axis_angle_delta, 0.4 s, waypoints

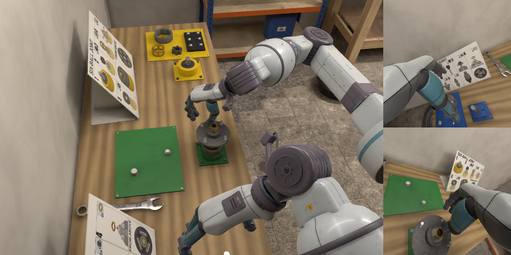R 569 -562 967, 2 -2 -100, 68 -73 3, 35, tips 20 30 153, 34 86 155, 9 86 155. L 706 -57 1178, 0 0 -100, -100 0 0, 119, tips 21 14 152, 30 -130 154, 6 -130 154. Base. Camera 857 222 1876, -20 -62 -76, -96 30 1

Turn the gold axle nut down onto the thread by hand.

right position: -1.9 2.9 -0.6; rotation: -0.35 -0.41 -0.85 0.6; gripper: 6.0; thumb: 1.5 -2.6 0.1; index: 0.0 0.0 0.0; middle: 0.0 0.1 0.0
left position: -0.1 0.1 0.1
base: 0.0 0.0 -0.1
